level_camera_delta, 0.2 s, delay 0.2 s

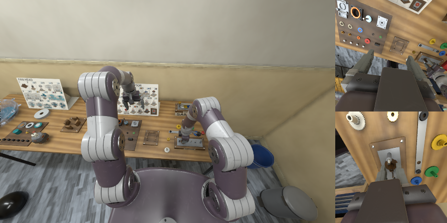R 123 798 385, 0 100 1, 5 -1 100, 29. L -216 556 504, 0 100 0, 100 0 9, 94. Base. Camera 861, 0 77 64, 100 0 0

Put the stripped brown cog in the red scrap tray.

R501500500500500500471 L500500500 B500500500
